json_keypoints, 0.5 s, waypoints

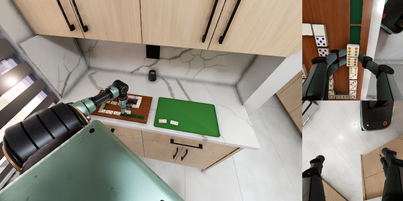R 226 -268 120, 0 -10 -99, 5 99 -10, 126, tips 0 -75 146, 12 74 147, -12 74 147. L 383 515 64, 0 -1 -100, -88 -47 0, 23, tips 0 20 146, 12 -20 147, -12 -20 147. Base. Head 40 50. Camera 106 58 783, 50 41 -76, 64 -76 0
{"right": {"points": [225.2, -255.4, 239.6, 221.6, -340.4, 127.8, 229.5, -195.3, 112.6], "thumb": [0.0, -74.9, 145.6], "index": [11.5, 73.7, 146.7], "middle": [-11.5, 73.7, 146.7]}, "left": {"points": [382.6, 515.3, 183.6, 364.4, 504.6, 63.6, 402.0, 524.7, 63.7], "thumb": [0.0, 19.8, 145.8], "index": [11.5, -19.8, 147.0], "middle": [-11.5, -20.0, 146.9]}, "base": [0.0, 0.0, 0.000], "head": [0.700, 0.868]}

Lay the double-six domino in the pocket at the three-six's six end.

{"right": {"points": [227.8, -260.8, 237.6, 225.2, -345.1, 125.3, 233.6, -199.9, 111.1], "index": [11.5, 73.6, 146.8], "middle": [-11.5, 73.6, 146.8]}, "left": {"points": [385.7, 511.7, 183.6, 373.0, 504.8, 63.6, 398.5, 518.4, 63.6], "thumb": [0.0, 12.0, 143.3], "index": [11.5, -13.6, 145.3], "middle": [-11.5, -14.7, 145.2]}, "base": [-5.9, 7.7, 0.025], "head": [0.697, 0.868]}
